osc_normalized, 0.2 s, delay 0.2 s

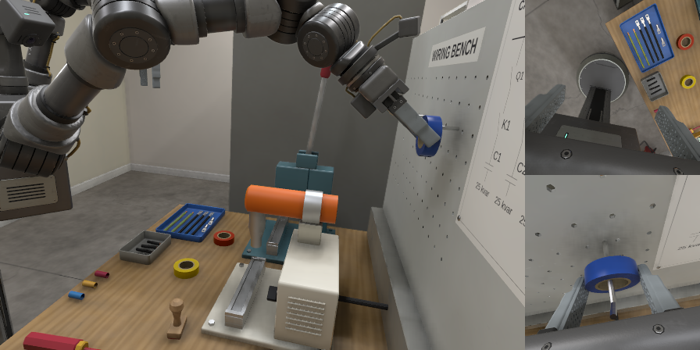R 564 -793 1311, 51 -57 -64, -75 -67 0, 60. L 386 -17 1341, 0 0 -100, 0 -100 0, 110. Camera 73 -1048 1384, 57 77 -30, 81 -58 5

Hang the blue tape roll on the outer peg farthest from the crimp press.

[-0.005, 0.000, 0.002, 0.000, 0.000, 0.000, -0.64, 0.000, 0.000, 0.000, 0.000, 0.000, 0.000, -1.00]
